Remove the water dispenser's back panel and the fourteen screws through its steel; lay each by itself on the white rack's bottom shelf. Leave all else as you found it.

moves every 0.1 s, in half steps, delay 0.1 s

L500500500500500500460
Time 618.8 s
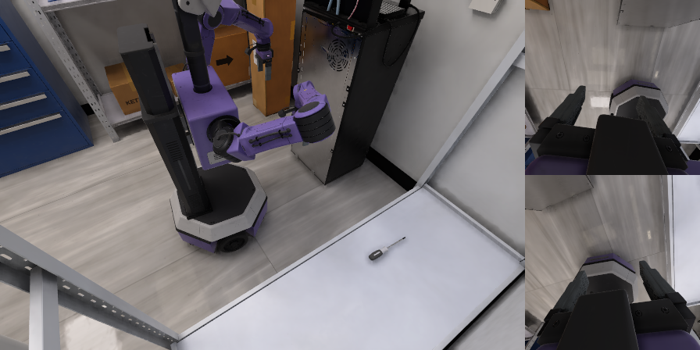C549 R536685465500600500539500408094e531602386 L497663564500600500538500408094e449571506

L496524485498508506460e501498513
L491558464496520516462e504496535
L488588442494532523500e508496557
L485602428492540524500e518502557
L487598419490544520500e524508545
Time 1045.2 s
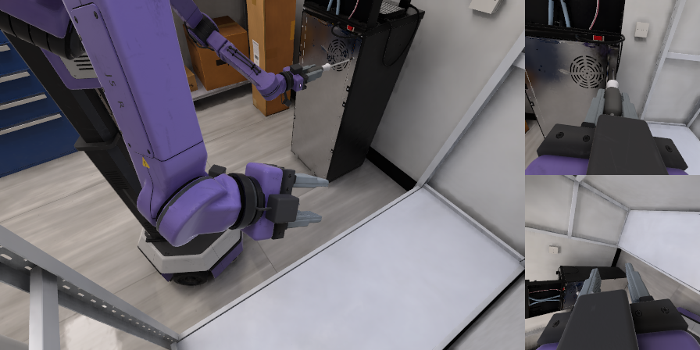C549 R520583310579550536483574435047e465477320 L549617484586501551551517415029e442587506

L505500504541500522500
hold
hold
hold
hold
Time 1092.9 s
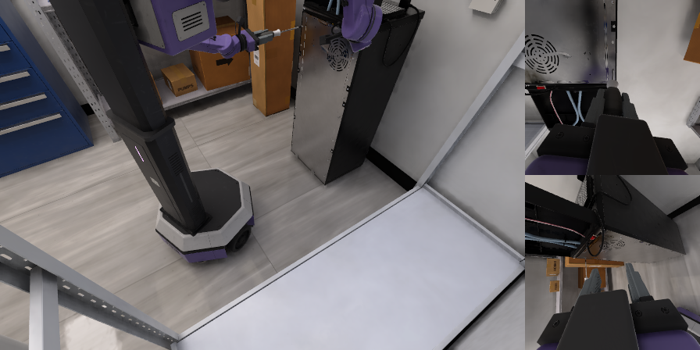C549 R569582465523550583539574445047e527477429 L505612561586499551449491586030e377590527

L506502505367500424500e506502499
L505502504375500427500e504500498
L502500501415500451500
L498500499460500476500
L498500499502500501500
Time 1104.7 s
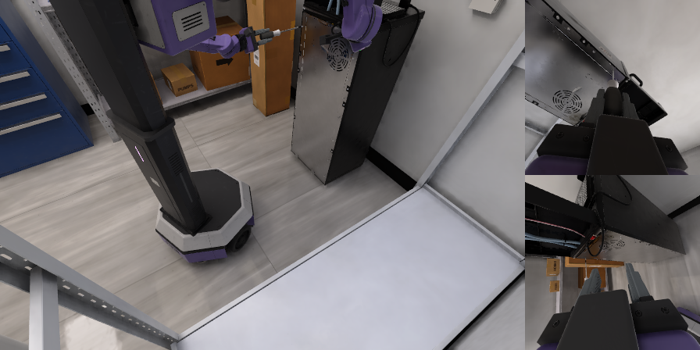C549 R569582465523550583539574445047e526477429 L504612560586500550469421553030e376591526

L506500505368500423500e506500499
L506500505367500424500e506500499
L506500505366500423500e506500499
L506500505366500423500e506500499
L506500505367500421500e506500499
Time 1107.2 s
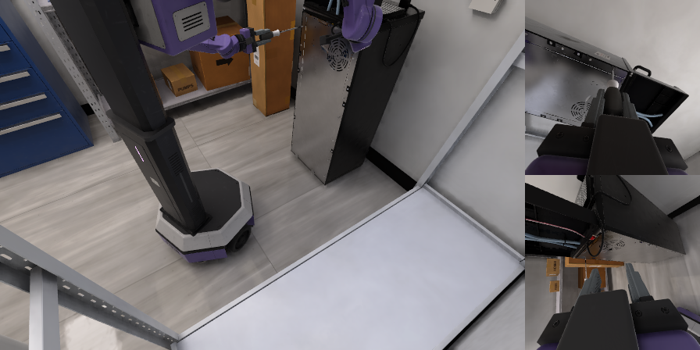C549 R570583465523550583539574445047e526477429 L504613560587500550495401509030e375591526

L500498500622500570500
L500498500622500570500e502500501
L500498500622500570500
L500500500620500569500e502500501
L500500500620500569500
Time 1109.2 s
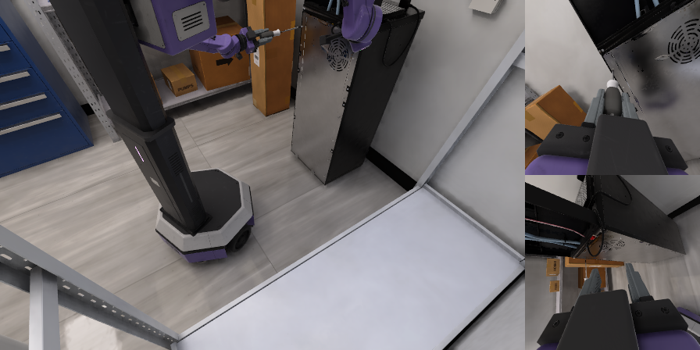C549 R570582465523550583539574445047e527477429 L504613560586500552542558430030e376590527

L506498505370500424500e504502495
L506498505368500423500e504502495
L506498505367500421500e505502496
L506498505367500421500e504502498
L506498505367500421500e504502498
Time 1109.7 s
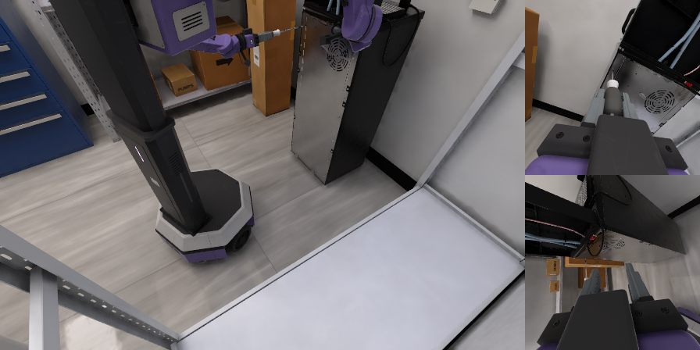C549 R569582465523550583539574445047e527477429 L504613560586501551548464420030e376590526

L506498505367500421500e504502498
L506498505367500421500e504500498
L506498505368500423500e507500497
L506498505368500423500e506500499
L506498505368500423500e506500499
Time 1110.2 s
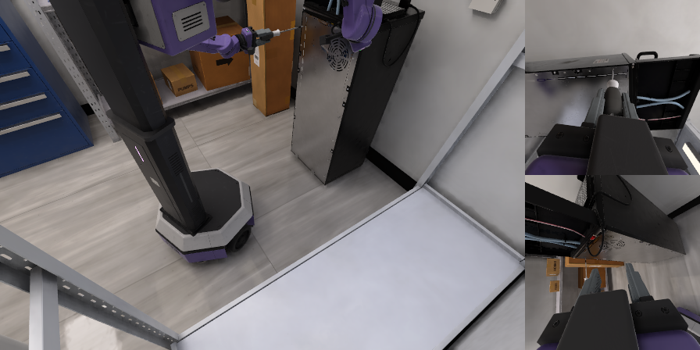C549 R569582465523550583539574445047e526477429 L504613560586500550508401486030e376591526

L506498505366500423500e506500499
L506500505366500423500e506500499
L506500505366500423500e506500499
L506500505367500421500e506502499
L506500505366500423500e506500499
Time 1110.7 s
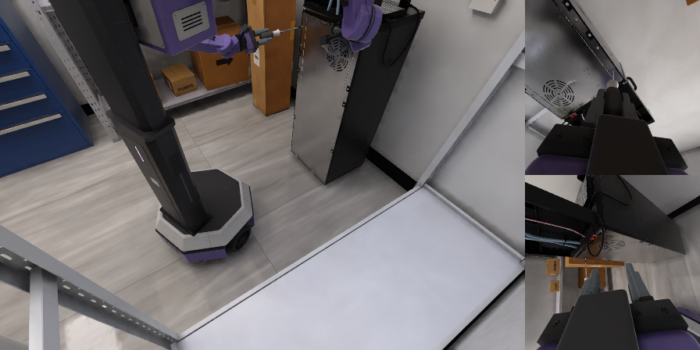C549 R569582465523550583539574445047e527477429 L504612560586499550461435565030e376591526

L506500505367500424500e506500499
L506500505367500424500e506500499
L506500505367500424500e506500499
L506500505367500421500e504500501
L506500505375500427500e504500501
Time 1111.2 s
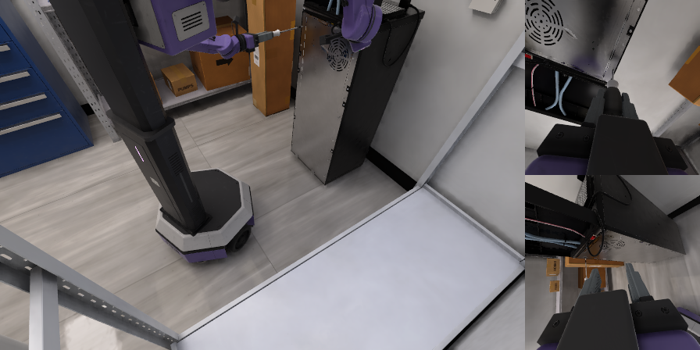C549 R569582465523550583539574445047e527477429 L504612560586499551450521584030e376591525

L502500501413500450500
L498500499460500476500
L497500498502500501500
L498500499530500517500
L498500499559500535500e498500499
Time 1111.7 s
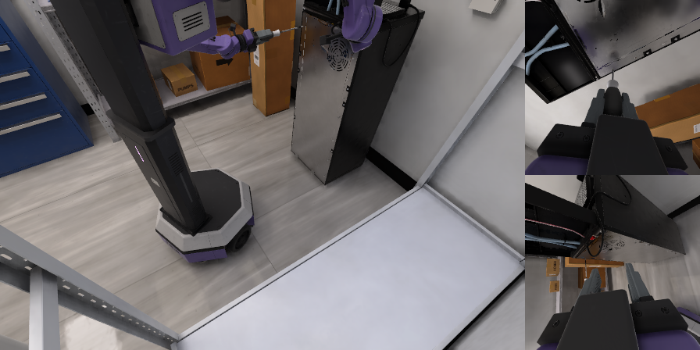C549 R570583465523550583539574445047e527477429 L504612560586499552469579553030e376591525

L498500499587500550500
L498500499606500562500e498502496
L500500500616500569500
L500500500619500571500e498502499
L502498501619500571500
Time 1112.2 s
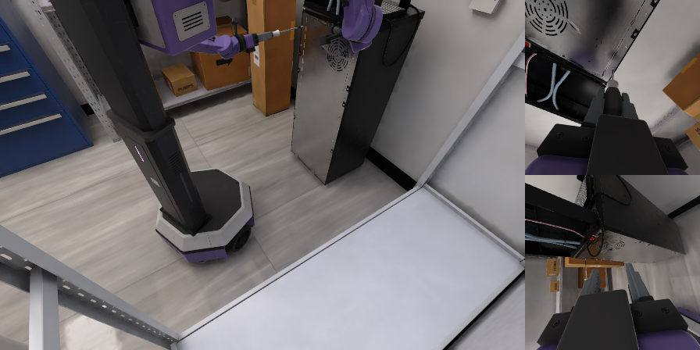C549 R570583465523550583539574445047e527477429 L503613560586499551451525583030e376591525

L502500501620500569500e498500499
L502500501622500570500
L502500501622500570500e500502497
L500500500621500572500
L498500499619500571500e498502496
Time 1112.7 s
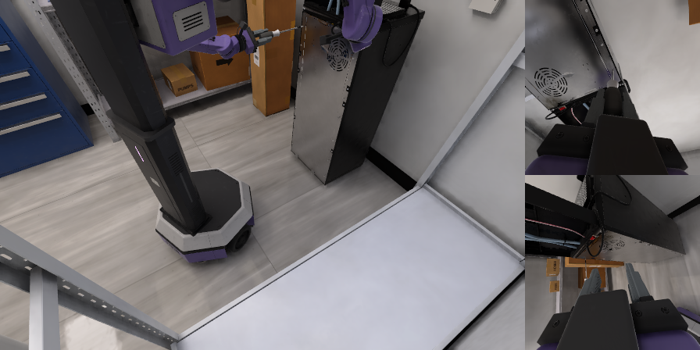C549 R570583465523550583539574445047e526477429 L504613560586499550458443570030e375591526

L497500500619500571500
L499500502620500569500e500500497
L502500501620500569500
L502500501622500570500e501500498
L500500500621500572500
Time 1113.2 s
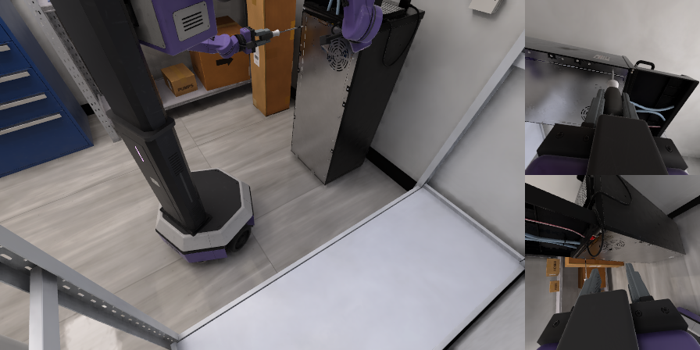C549 R570583465523550583539574445047e527477429 L503613560587500550504400492030e375591525

L500498500621500572500e500500500
L500500500620500569500
L500500500620500569500e502500501
L500500500620500569500
L500500500622500570500e502500501
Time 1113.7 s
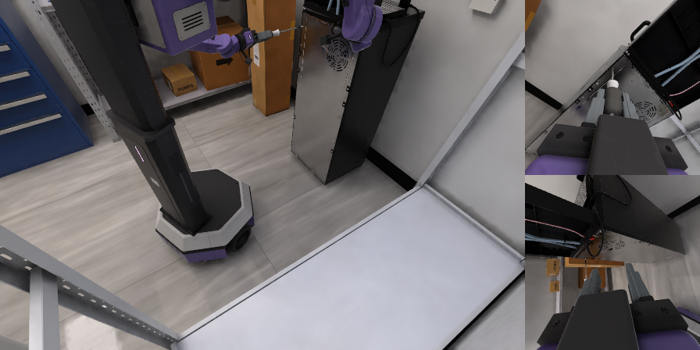C549 R570583465523550583539574445047e527477429 L504613560586501551544450425030e375591526

L502500501622500570500
L500500500622500570500e502500501
L502498501616500569500
L503498502595500556500
L506498505570500540500e507500500
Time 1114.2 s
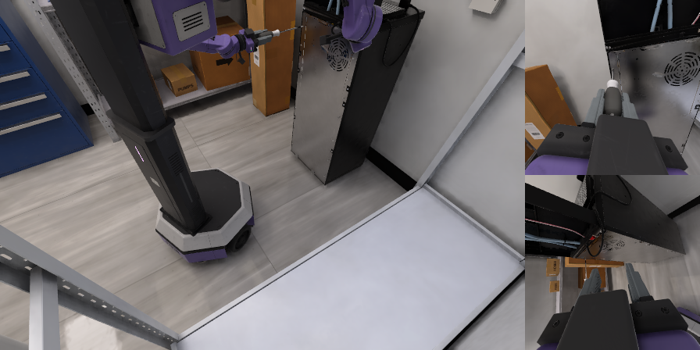C549 R570583465523550583539574445047e526477429 L503613560586501551546542422030e375590527

L505500504540500524500e507500497
L505500504519500511500
hold
hold
hold
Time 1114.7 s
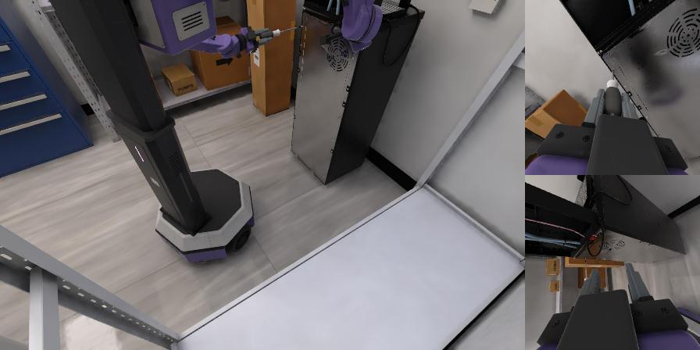C549 R570582465523550583539574445047e527477429 L504613560586501552536571440030e376590527

L505500504462500478500
L508500503424500455500e504502498
L508498503394500438500e505504496
L508498503381500432500e504504495
L506498505377500428500e504502495
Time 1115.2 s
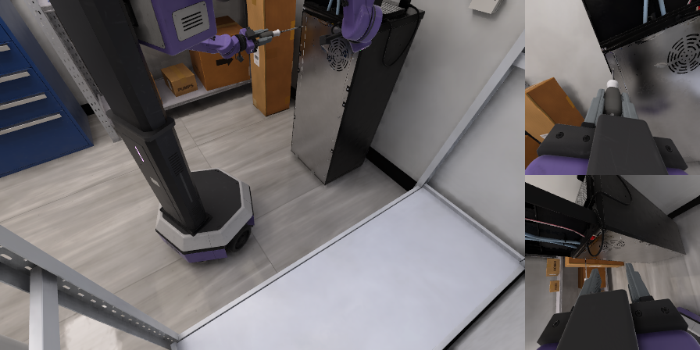C549 R569582465523550583539574445047e527477429 L504613560586500551546544423030e376590526

L506500505375500427500e504502498
L506500505375500427500e504502498
L506500505380500431500e504502498
L506500505411500449500
hold
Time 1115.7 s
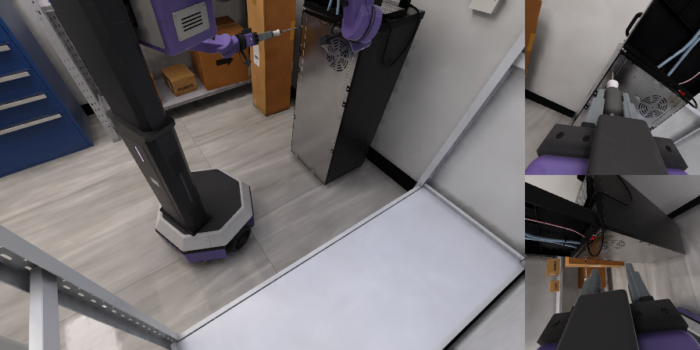C549 R569582465523550583539574445047e526477429 L504613560586501551545452424030e376591526

hold
hold
hold
hold
L500498500
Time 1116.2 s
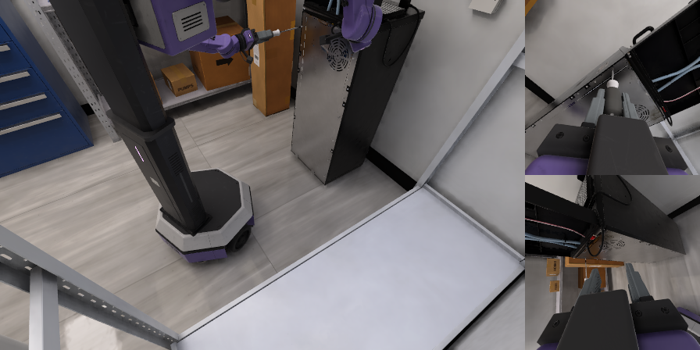C549 R569582465523550583539574445047e526477429 L504613560586501550537432437030e376591526

L491498496
L472500485
L454500474506500502500
L460498476538500520500e461502492
L475498487576500542500e477502494
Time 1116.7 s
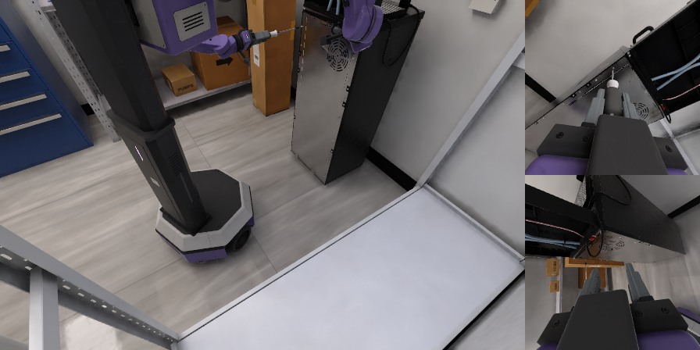C549 R570583465523550583539574445047e527477429 L500613558586501550538433436030e372591525

L492498497606500562500e495500496
L502500501613500566500e502500501
L503500502587500550500
hold
hold
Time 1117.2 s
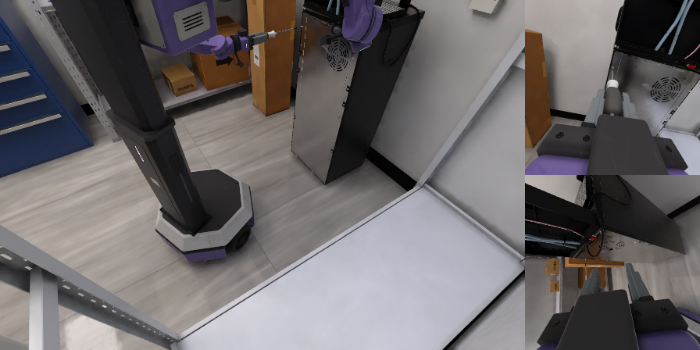C549 R570583465523550583539574445047e527477429 L498613557586501551551499414030e370591525

L498500499
hold
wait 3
R500504500 L500502500
R500516500e500516500 L500514500502500501500e501516498
R500534500e500534500 L500532500e501534498
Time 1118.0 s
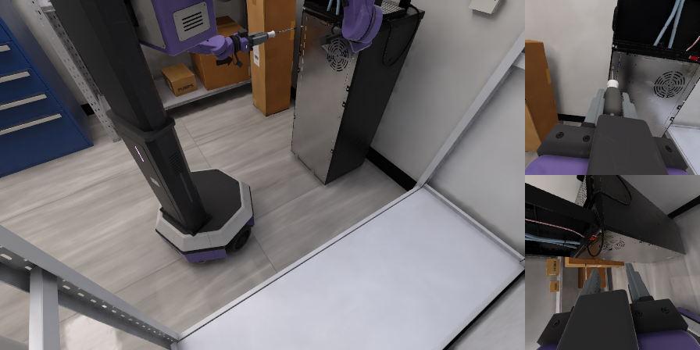C549 R570583465523550583539574445047e527477429 L498613557586501551551505414030e370591525

R500552500e502550501 L500552500e501550498
R500566500e506562499 L500566500e503556500
R500566500e506564499 L500568500e503558500
R500562500e503562500 L500562500e503558500
R498558499e500558500 L500558500e500558500
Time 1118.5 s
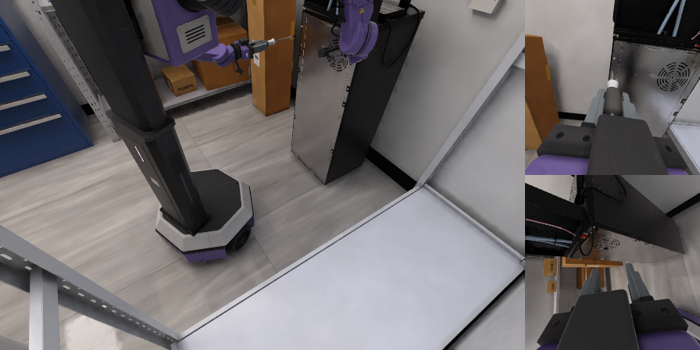C549 R570593465523550583539574445047e528487429 L498623557586501551551506414030e370599525

R498556499e500556500 L500556500e500558500
R498550499e494552501 L500550500e499556502
R500536500e490540503 L500536500e497550500
Re492522501
L498506499
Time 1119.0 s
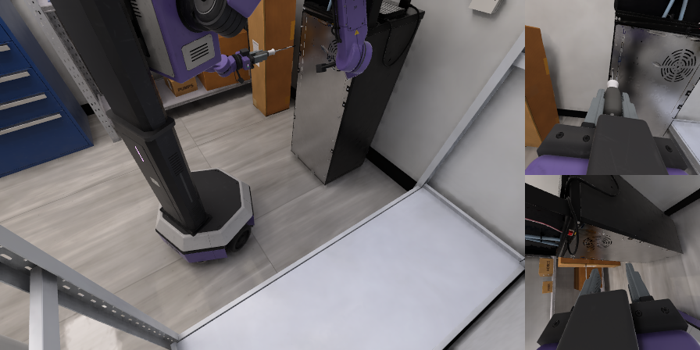C549 R570603465523550583539574445047e527498429 L498633557586501551551506414030e370611525

hold
hold
L500500500
hold
hold
L502500501
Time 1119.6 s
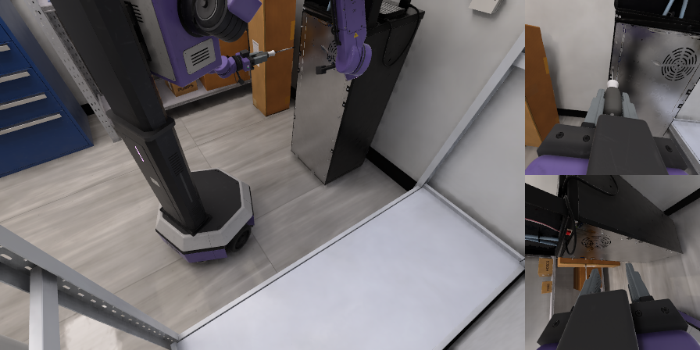C549 R570604465523550583539574445047e526499429 L498634557586501551551506414030e370612525

L506500502e508492516
L511500505e516486529
L513500507e517482532
L508500506498500499500e512488524
hold
hold
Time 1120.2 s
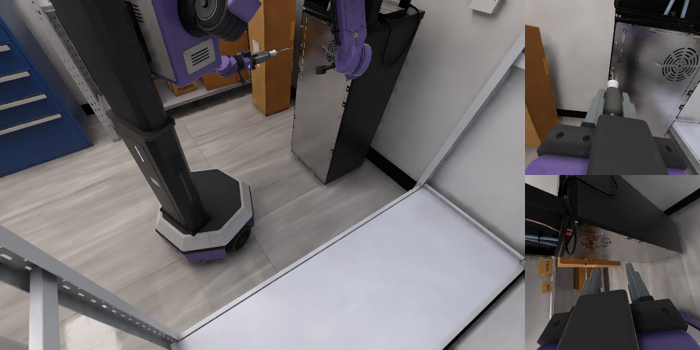C549 R570604465523550583539574445047e527499429 L500634558586501551551505414030e372610529

hold
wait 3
L500502500
hold
hold
hold
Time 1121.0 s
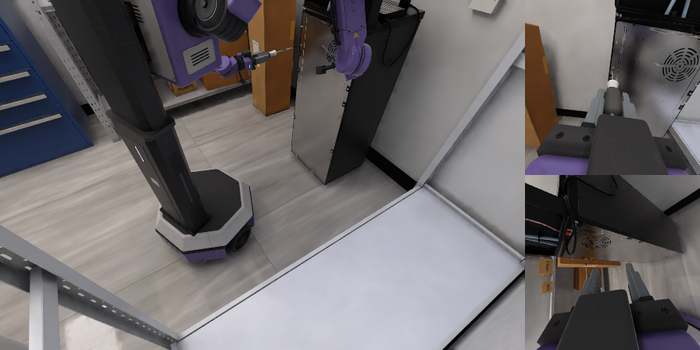C549 R570604465523550583539574445047e526499429 L500635558586501551551505414030e372610530

L502498501
L511498508
L522498514
L526498516
L523498512
L516498509
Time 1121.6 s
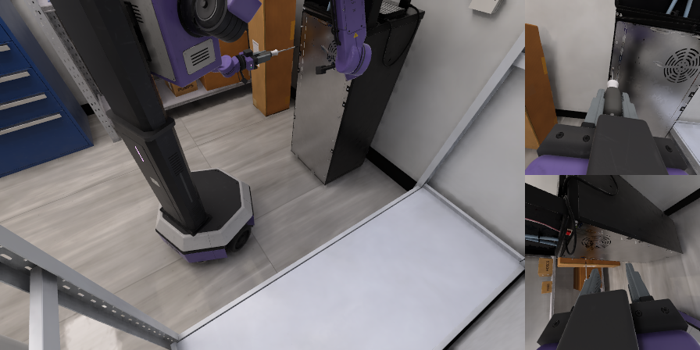C549 R570604465523550583539574445047e526499429 L503634560586501551551505414030e375610530

L511498505
L508498506
hold
L503500502
hold
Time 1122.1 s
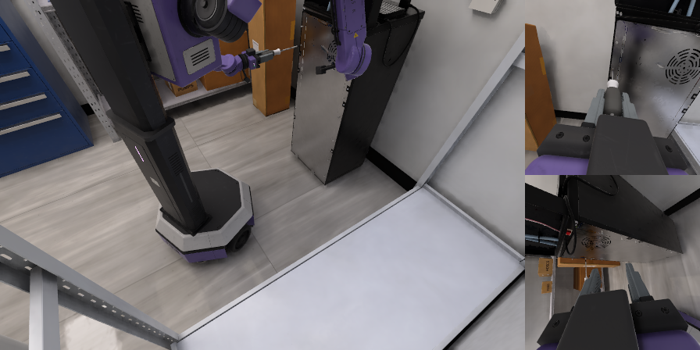C549 R570604465523550583539574445047e526499429 L505634561586501551551505414030e377609531

hold
L500500503
L500502503
hold
L499502502
L502500501
L502500501
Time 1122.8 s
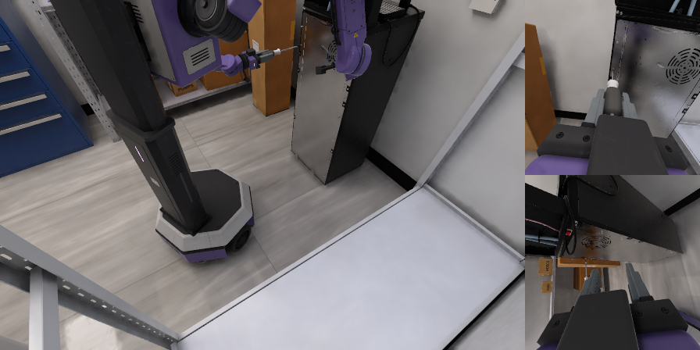C549 R570604465523550583539574445047e526499429 L505635561586501551551505414030e378609531

L503498502
L505498504495500496500
L505498504462500478500e505504494
L506498505430500460500
L508498503432500461500
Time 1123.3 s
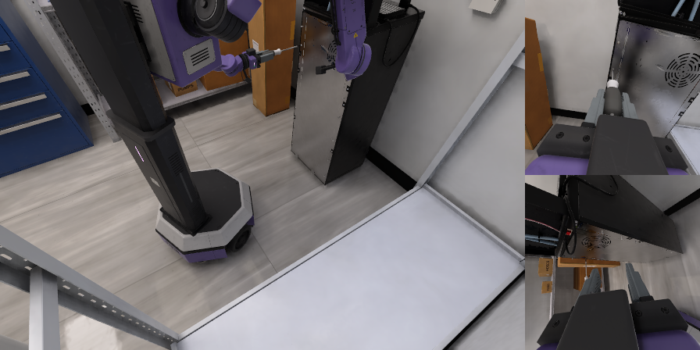C549 R570604465523550583539574445047e526499429 L505635562586501551551494414030e378609531

hold
hold
hold
hold
hold
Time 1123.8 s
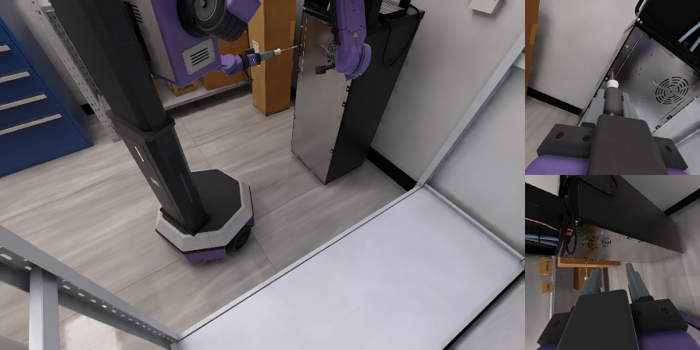C549 R570604465523550583539574445047e526499429 L505635561586501551548467419030e378610530

L506498505462498478500e506504495
L506498505426498456500e506504492
L508498506397498438500e506504492
L508498506386498433500e506502495
L506498505383498430500e506502495
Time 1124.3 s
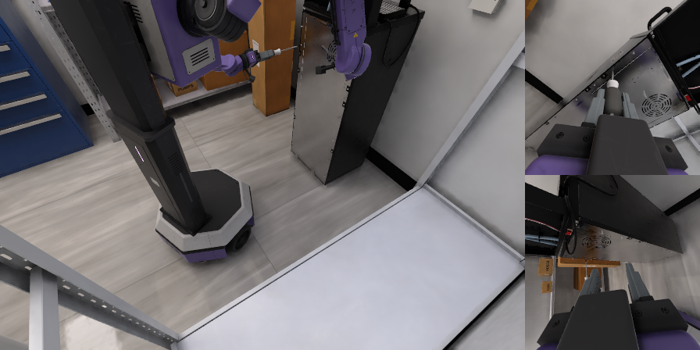C549 R570604465523550583539574445047e526499429 L506635561586501550537430438030e378610529

L506498505381498429500e505502496
L506498505379498428500e505502496
L505498506378498430500e505502496
L505498506378500430500e505502496
L505500506378498430500e505502496
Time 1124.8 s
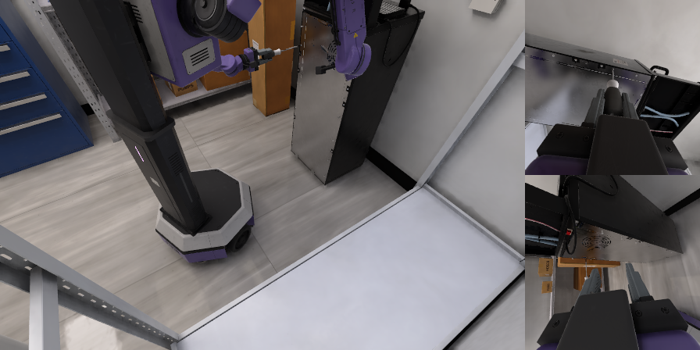C549 R570604465523550583539574445047e526499429 L506634561586500550493401512030e378611529

L506500505381498429500e506502495
L506500505380498431500e506502495
L506500505380498431500e505502496
L505500506378500430500e505502496
L505500506378500430500e507502497
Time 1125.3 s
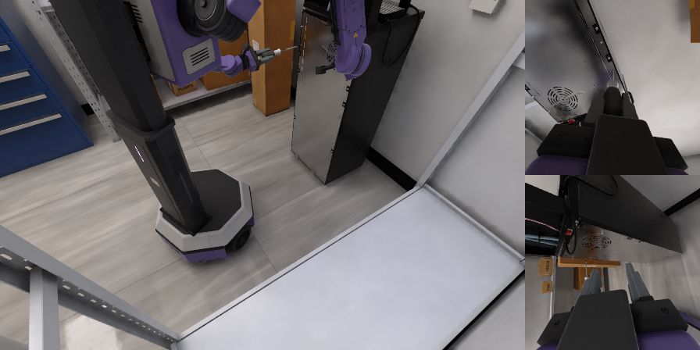C549 R570604465523550583539574445047e527499429 L505634561586499551455453576030e378611528

L505500506378500430500e504500498
L506500505378500430500e506500499
L506500505378498430500e507502497
L506500505380500431500e507502497
L505500504386500435500e504502498
